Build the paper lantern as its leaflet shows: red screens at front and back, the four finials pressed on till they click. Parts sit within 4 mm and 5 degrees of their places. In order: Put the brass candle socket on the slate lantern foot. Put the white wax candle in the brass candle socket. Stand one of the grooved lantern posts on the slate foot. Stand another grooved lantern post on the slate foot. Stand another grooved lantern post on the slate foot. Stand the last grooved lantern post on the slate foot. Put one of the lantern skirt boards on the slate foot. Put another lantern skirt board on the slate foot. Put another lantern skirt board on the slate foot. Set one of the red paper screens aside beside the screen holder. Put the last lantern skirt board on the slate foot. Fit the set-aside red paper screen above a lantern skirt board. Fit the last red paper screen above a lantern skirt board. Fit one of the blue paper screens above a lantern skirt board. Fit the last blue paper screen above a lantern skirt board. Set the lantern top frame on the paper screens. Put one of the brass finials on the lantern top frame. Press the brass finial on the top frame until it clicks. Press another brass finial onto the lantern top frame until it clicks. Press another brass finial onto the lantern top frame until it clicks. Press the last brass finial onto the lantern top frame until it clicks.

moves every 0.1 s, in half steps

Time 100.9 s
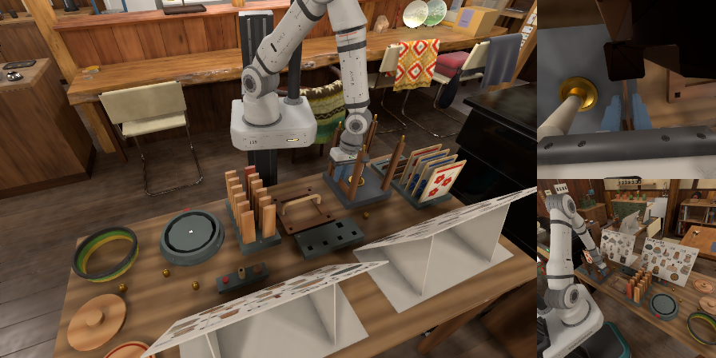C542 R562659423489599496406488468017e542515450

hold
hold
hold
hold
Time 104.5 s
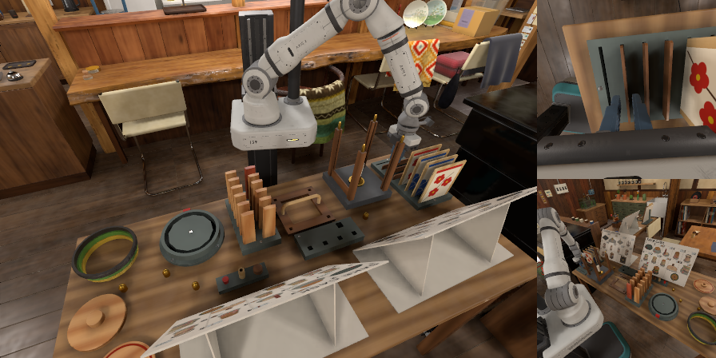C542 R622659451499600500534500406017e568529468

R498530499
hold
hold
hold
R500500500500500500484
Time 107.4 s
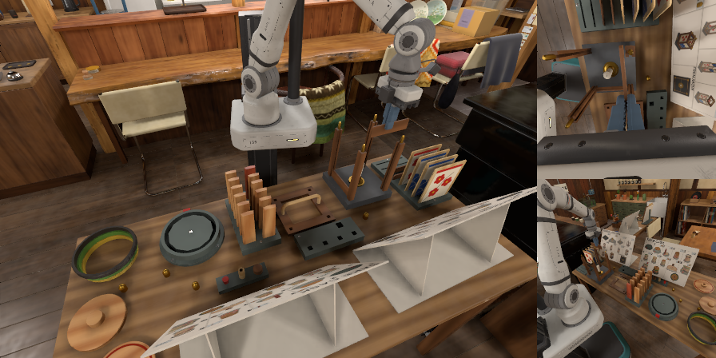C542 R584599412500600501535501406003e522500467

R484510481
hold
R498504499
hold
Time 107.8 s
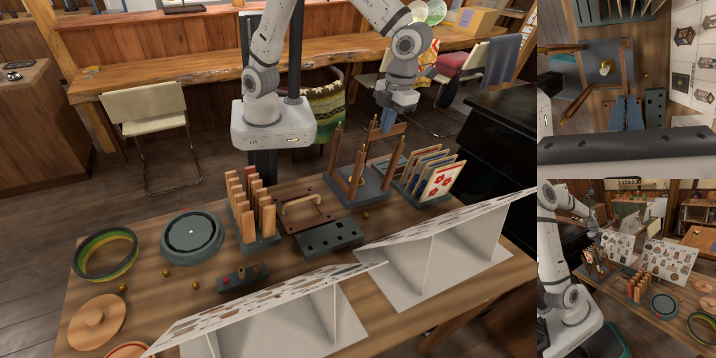C542 R583600410500600500535500406003e522500466

hold
hold
R498504496500502500500
R495510492500506500500
R495522492
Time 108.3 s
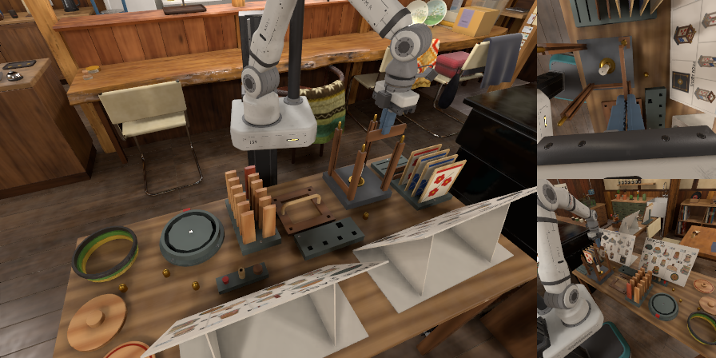C542 R583601410500600500534500406003e522500465

R498530496
R500528500
R500522500
R500518500
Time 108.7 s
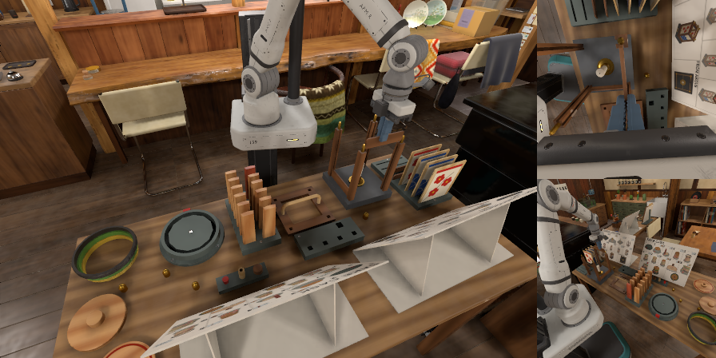C542 R582607409500600500532500405003e524501463

R500516500
R500510500
hold
hold
hold
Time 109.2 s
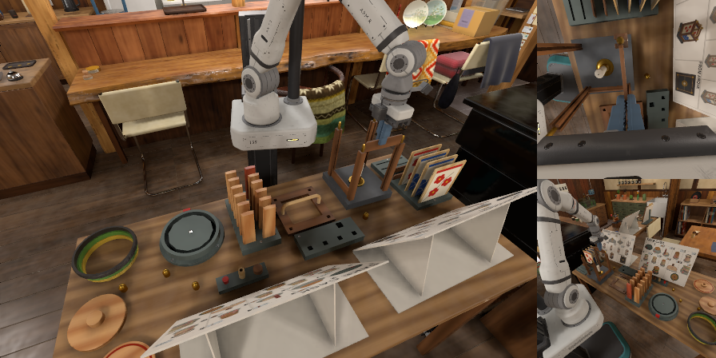C542 R582609409500600500532500405003e525502462

R500522500498500499509
R500548500
R500570500
R500578500
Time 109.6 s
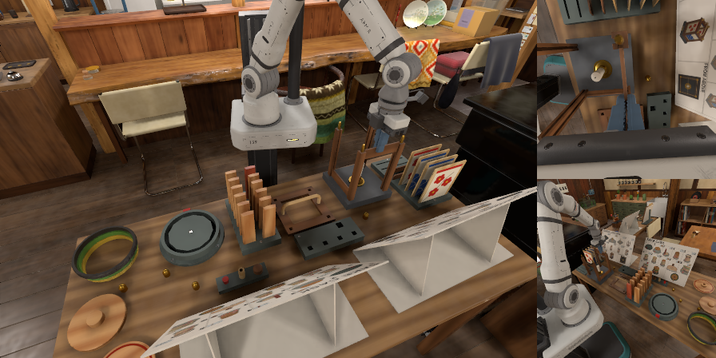C542 R582618409500600500532500405003e528504460

R500578500
R500576500497500501500
R500574500489500498500
R500572500481500493500
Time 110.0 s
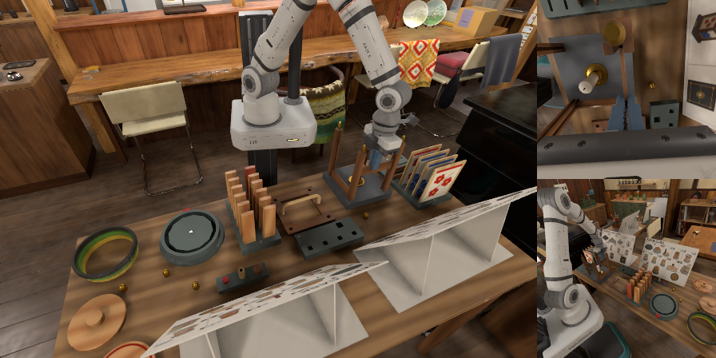C542 R582635409500600497532497405004e535509454

R499570502484500492509
R500570500489500496509
R501572498
R500568500498500499509
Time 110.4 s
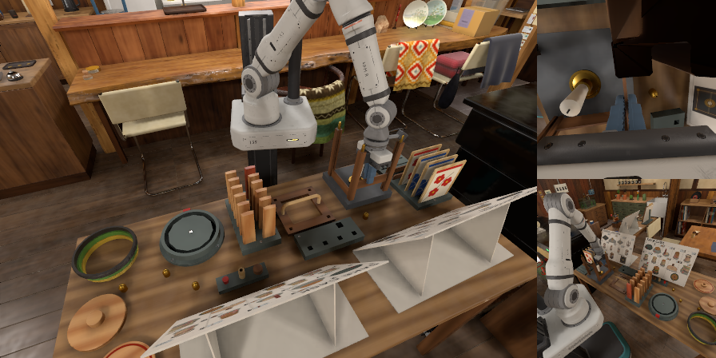C542 R582650409504599489532488406005e541515450

R500554500
R498538499
R500520500
hold
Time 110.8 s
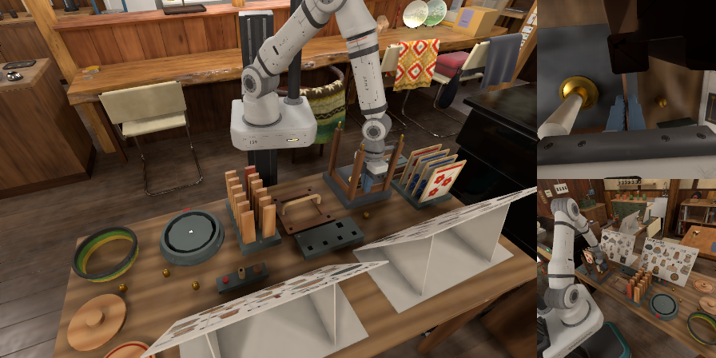C542 R582658409504599489532488406005e545520446

hold
hold
R500500500500500500511
hold
R500498500
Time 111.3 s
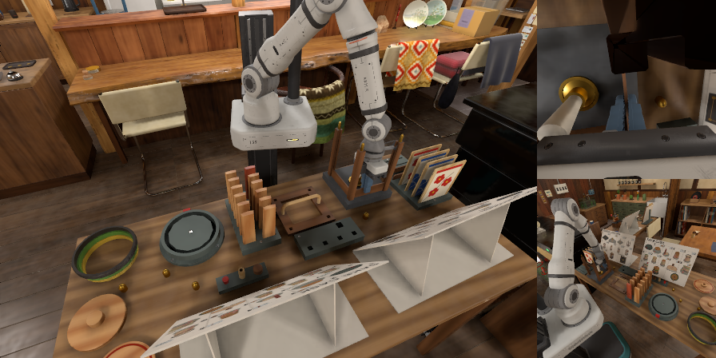C542 R582658409504599488532488406009e546520446

hold
hold
hold
hold
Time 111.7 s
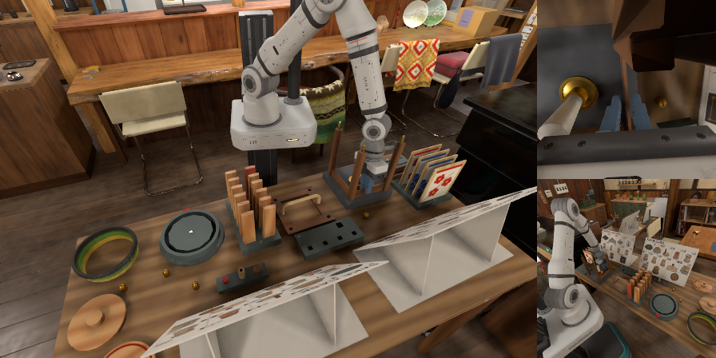C542 R582658409504599488532488406016e545520446

hold
hold
hold
hold
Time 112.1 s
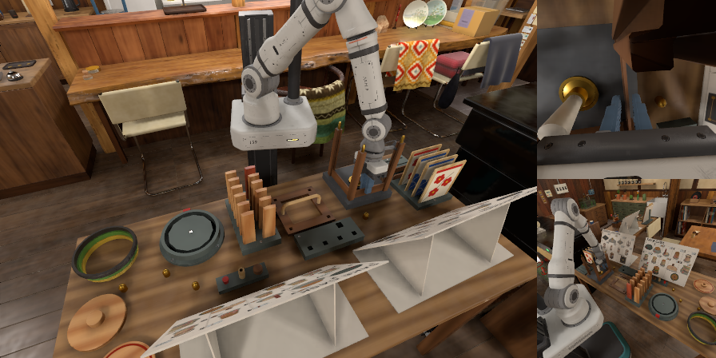C542 R582658409504599488532488406016e545520446

hold
R500472500
R500444500
R500420500
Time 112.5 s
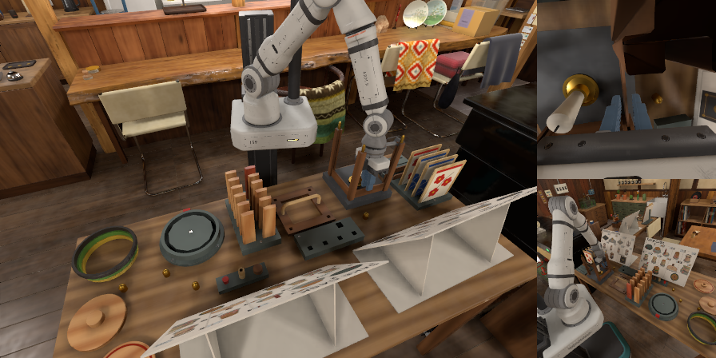C542 R582655409504599488532488406016e543516449

R500412500502500501500
R501410498511500504500
R500412500519500507500
R500416500518500506500
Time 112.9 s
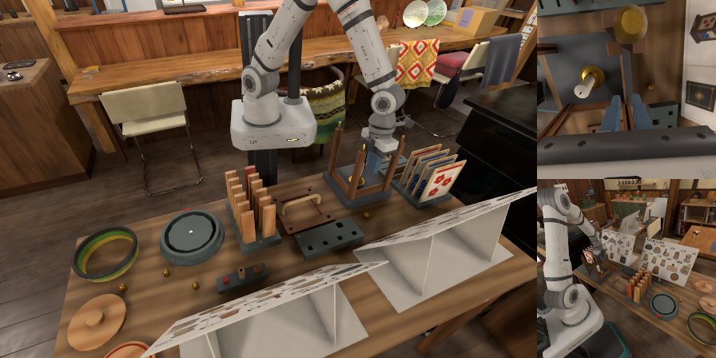C542 R582634409502600495532495405016e534509455

R500416500510500503500
R500408500
R501404503502500501500
R509418508
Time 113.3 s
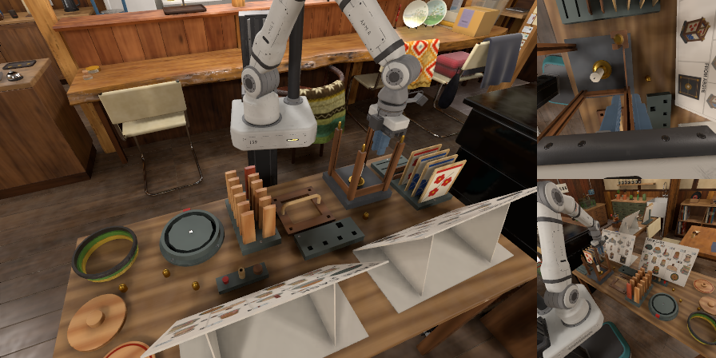C542 R582615409500600499532499405016e527503461

R522440518
R547458538
R571470556498498499500
R590486572
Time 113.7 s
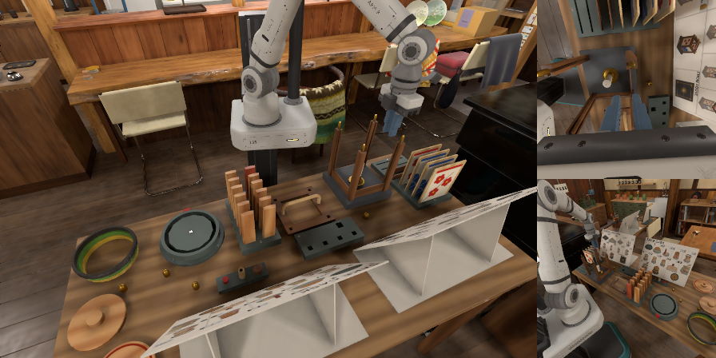C542 R591604416500600499533499406016e527501466

R599502580
R597526579
R590550572498498499500
R577576562
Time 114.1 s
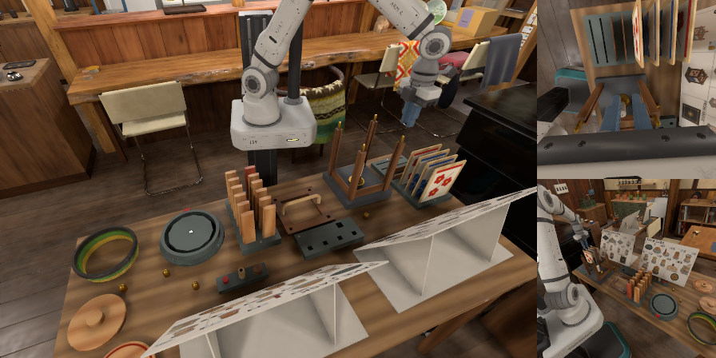C542 R611609432500600498534498406016e539506470

R564598552
R549616539
R535624528499500497500
R522630518
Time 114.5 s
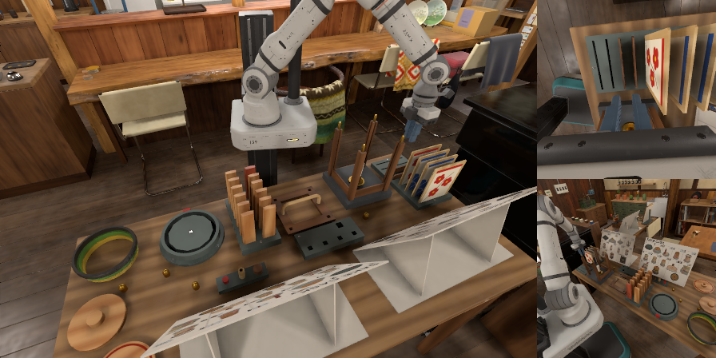C542 R623632441500600497534497406016e554516469

R514632511497498498500
R507622504
R503602502
R499578502
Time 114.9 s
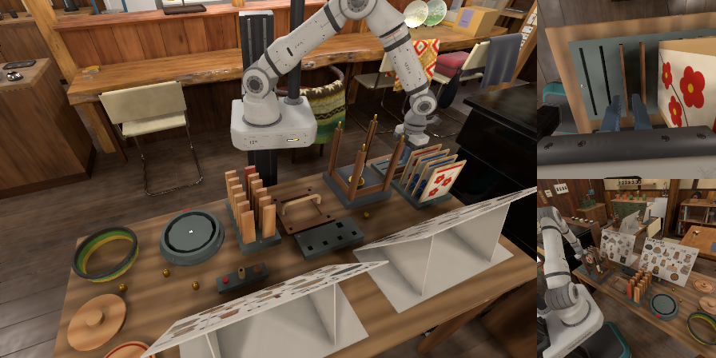C542 R625657443501600496535496406016e567529466

R497558501
R498532499
hold
hold
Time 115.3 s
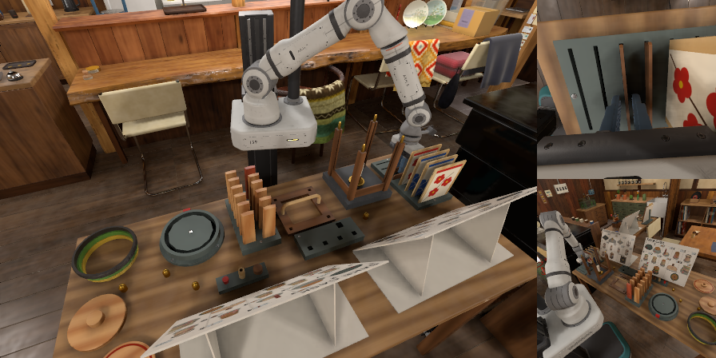C542 R625665443501600496535496406016e570534465

hold
R500500500500500500484
hold
hold
hold
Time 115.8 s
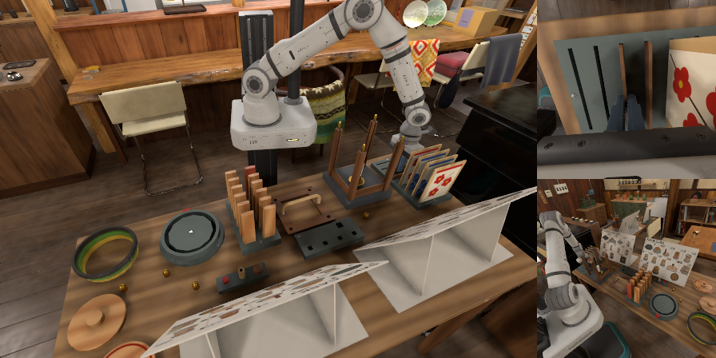C542 R625665443501600496535496406004e570534465

R500494500
R500476500
R500452500
R500420500
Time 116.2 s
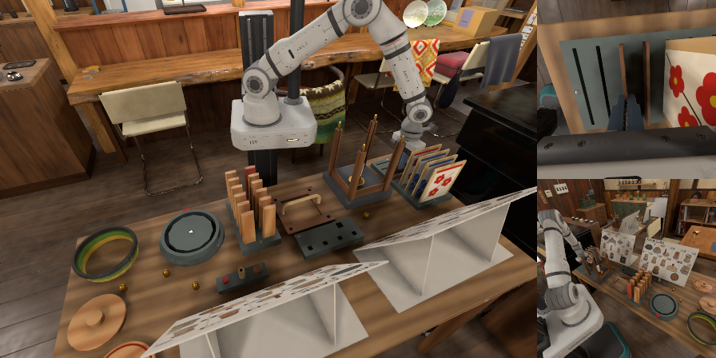C542 R625660443501600496535495406003e568530466

R497394501502500501500
R493376500
R487370499502500501500
R479368499502500501500
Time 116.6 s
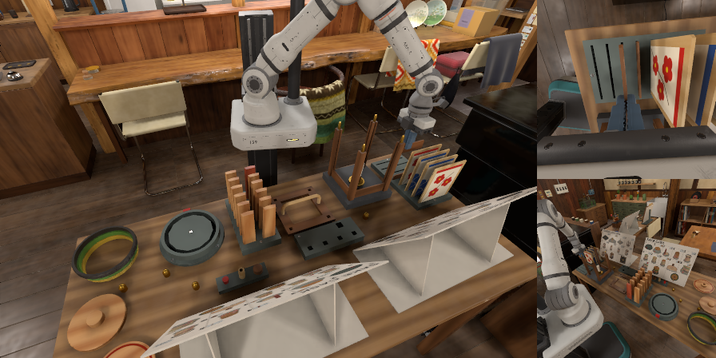C542 R623635443501600496535496406003e556517470

R471368499
R457372498502500501500
R444382497503500502500
R430406496
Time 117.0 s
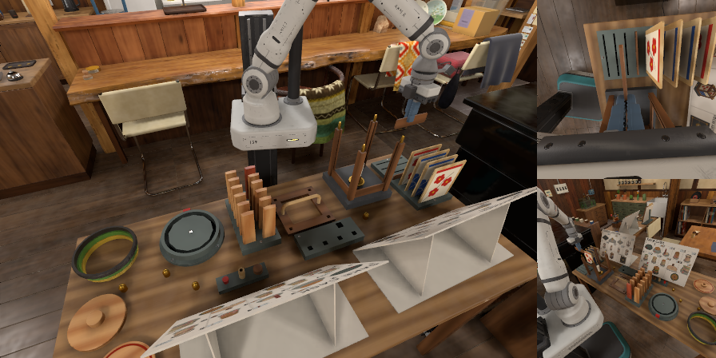C542 R615608443501600498535498406003e539505474

R417434495
R399462493502500501500
R387482493
R381494492
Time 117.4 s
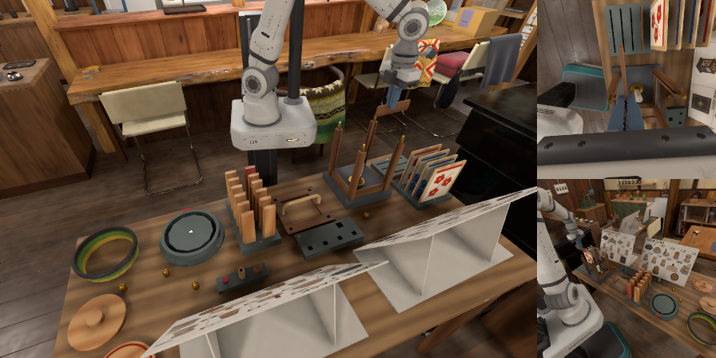C542 R597599442501600499535499406003e520497479

R386500492501500503500
R408504494
R437506497501500503500
R466508498
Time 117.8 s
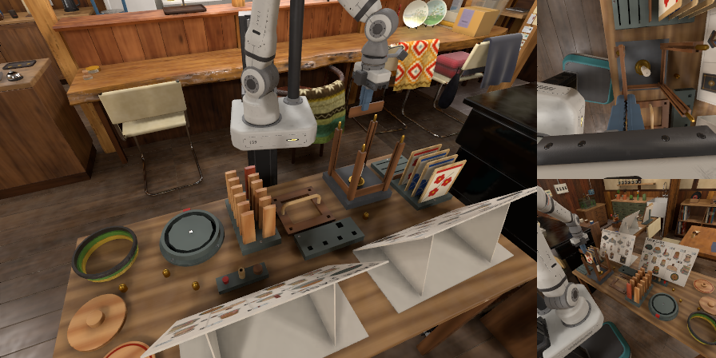C542 R574599440500600500535500406003e507493483

R485508498
hold
hold
hold
R493504503500502500500
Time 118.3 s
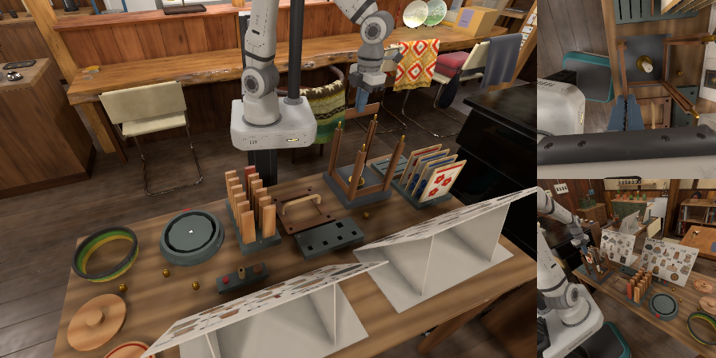C542 R572600440500600500535500406003e506493483

R490512506500504500500
R492524505500504500500
R496534502
R500530500
